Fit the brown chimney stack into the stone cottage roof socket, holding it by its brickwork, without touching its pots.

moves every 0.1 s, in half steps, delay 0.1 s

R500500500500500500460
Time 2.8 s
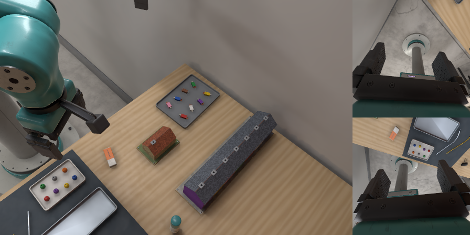C557 R450612318501600500475500403094 L482616438499600500476500403094

R502502504497496500460 L498496499
R507506507494492501460 L494490501
R513514516490484503464 L490476503
R521522525485472504500 L485462504
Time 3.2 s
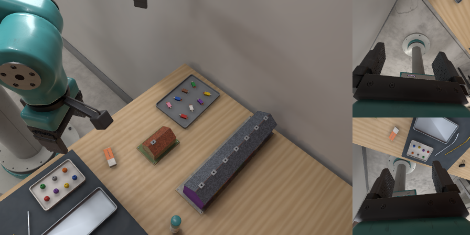C557 R451613320500600496481496402066 L481614438499600500476500403094

R531534536479460505500 L482454504
R539540545475452507500 L482454504
R547548555471444509500 L487460505
R550548558469440510500 L490474503
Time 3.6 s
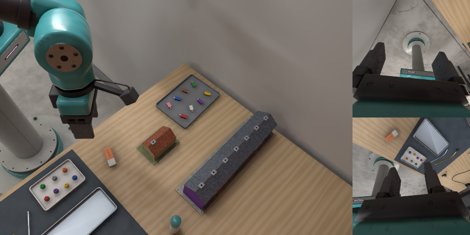C557 R459621330499597477517478404048 L477604439500600500476500403094

R552550559470440511500 L494488501
R553552560472440512500
R555554561473440510500
R554554563473442510500 L500500500
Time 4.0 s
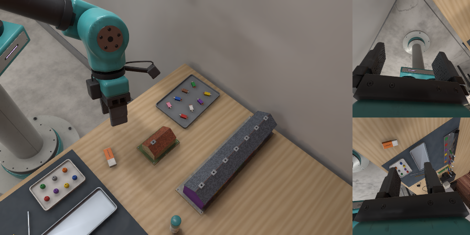C557 R471633343506590457560462429048 L476602439499600500476500403094

R555552564473440510500
R559554566474438513500
R557552565475440511500
R558554571475440511500
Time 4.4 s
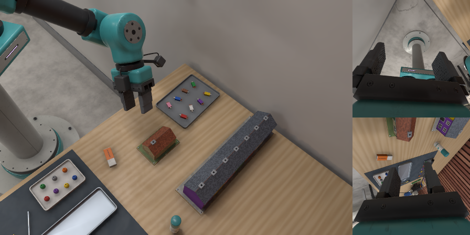C557 R485646360523580445589460478048 L476602439499600500476500403094

R555552571475440511500
R556550569473440510500
R555544571473438510500
R554544575475438511500
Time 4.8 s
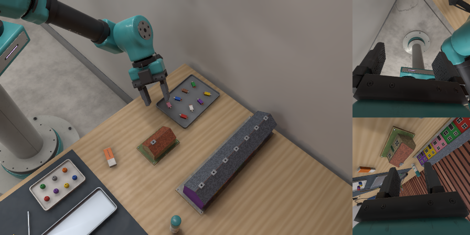C557 R496655374539572443592468522048 L476602439499600500476500403094

R553540577474438509500
R552536579473440508500
R550534578471440506500
R548532578471442506500
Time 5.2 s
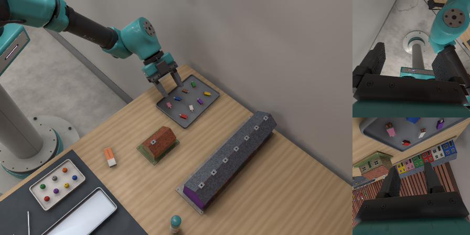C557 R507664391559565451573484567048 L476602439499600500476500403094

R543526567475448504500
R538524554480458503500
R530522534486470502500
R521520515493484500500
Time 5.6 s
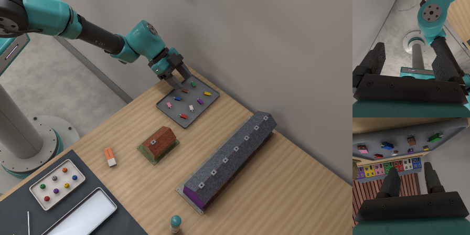C557 R515670404571560462548499588048 L476602439499600500476500403094

R513512502498494499500
hold
hold
hold
R501502498500500500476
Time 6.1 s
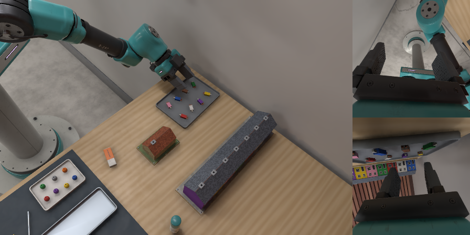C557 R517671404572559463545500589048 L476602439499600500476500403094

R505512493
R509522491
R507530493
R502534497
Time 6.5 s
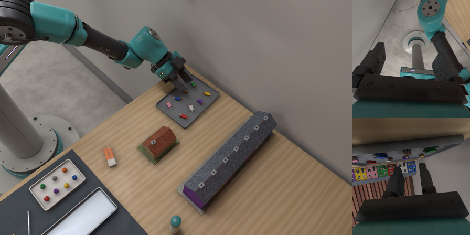C557 R518675403572559463545500589024 L476602439499600500476500403094

R501524498
R500512500
hold
hold
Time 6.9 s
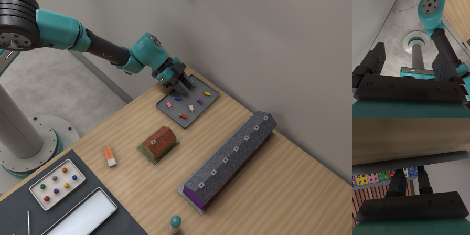C557 R518679402572559463546500589024 L476602439499600500476500403094

hold
R502500501498500499476
hold
R500500500
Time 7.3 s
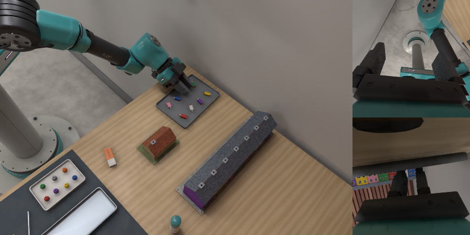C557 R519679403572559463545500589012 L476602439499600500476500403094

hold
hold
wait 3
R500492497503502500500
R499482494507506497500
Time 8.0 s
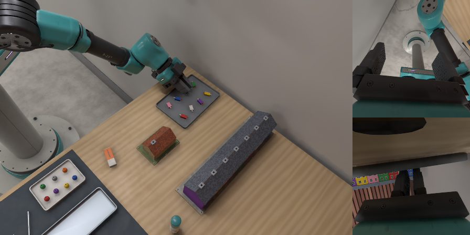C557 R518679402572559463546500589011 L476602439499600500476500403094

R496474488513516492500
R492474480518526488500
R488474472526536484500
R484478467532542479500
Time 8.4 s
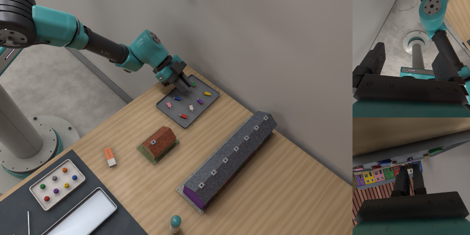C557 R517674399570558459558486580011 L476602439499600500476500403094

R483478461535546475500
R482482460535548475500
R481484462536548474500
R479486461537548472500
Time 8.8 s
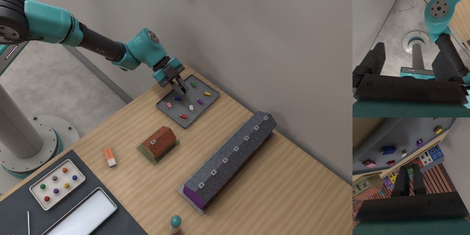C557 R513669391565558451575456548011 L476602439499600500476500403094

R478488462536546474500
R478488462536548474500
R479486461535548471500
R478490462535546471500
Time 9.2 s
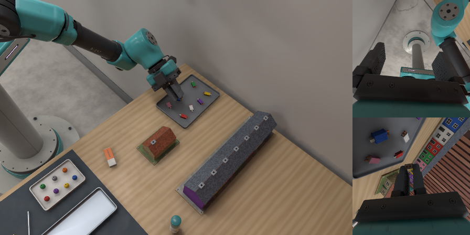C557 R509666382559559445573432505011 L476602439499600500476500403094

R476490461535546471500
R476490461535546471500
R478488462536546469500
R478490462536544469500
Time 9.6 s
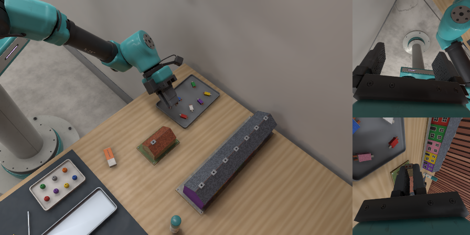C557 R503664374553562442550422462011 L476602439499600500476500403094

R478492462535544471500
R478492462537546472500
R478490465537546472500
R477492464538546471500
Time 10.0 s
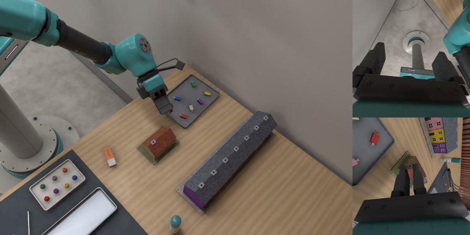C557 R498662365547567443513430429011 L476602439499600500476500403094

R478492462537544472500
R478494462539544473500
R481492464539546473500
R480494466539546473500
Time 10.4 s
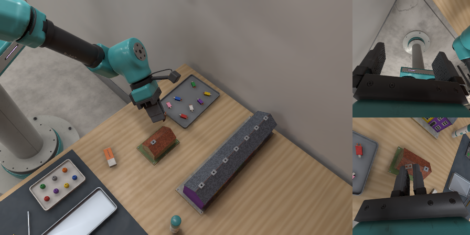C557 R493660357543574448473455415011 L476602439499600500476500403094

R482494467537544475500
R483496468536540477500
R488500472531534480500
R492504477525528486500
